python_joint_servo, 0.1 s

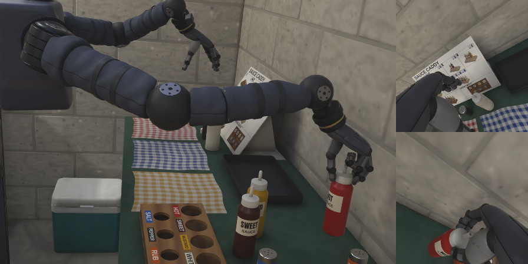R joints 71 51 -54 53 -123 63 -163, 693 -529 209, 0 0 -100, 94 -33 0, 31, tips 15 22 124, 24 68 125, 5 68 125, -10 41 57, -22 42 51. L joints 79 37 -59 106 54 -97 57, 578 143 318, 0 0 -100, -100 0 0, 96, tips 15 12 123, 21 -106 124, 4 -106 125, -13 -107 122, -28 -104 102. Torso joints 787. Base. Camera 33 -1267 605, 35 88 -33, 94 -34 9
right.servo_j([1.231, 0.887, -0.941, 0.924, -2.146, 1.095, -2.837])
right.gripper.move(0.031)
right.move_thumb(0.015, 0.022, 0.124)
right.move_index(0.024, 0.068, 0.125)
right.move_middle(0.005, 0.068, 0.125)
right.move_ring(-0.010, 0.041, 0.057)
right.move_little(-0.022, 0.042, 0.051)
left.servo_j([1.371, 0.639, -1.038, 1.851, 0.935, -1.692, 0.990])
left.gripper.move(0.096)
left.move_thumb(0.015, 0.012, 0.123)
left.move_index(0.021, -0.106, 0.124)
left.move_middle(0.004, -0.106, 0.125)
left.move_ring(-0.013, -0.107, 0.122)
left.move_little(-0.028, -0.104, 0.102)
torso.move(0.787)
base.move(0.000, 0.000, 0.000)

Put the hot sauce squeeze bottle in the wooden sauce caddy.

right.servo_j([1.222, 0.932, -0.949, 1.090, -2.169, 1.165, -2.720])
right.gripper.move(0.016)
right.move_thumb(0.018, 0.054, 0.114)
right.move_index(0.022, 0.052, 0.120)
right.move_middle(0.005, 0.053, 0.119)
right.move_little(-0.021, 0.041, 0.052)
left.servo_j([1.370, 0.641, -1.037, 1.854, 0.935, -1.693, 0.991])
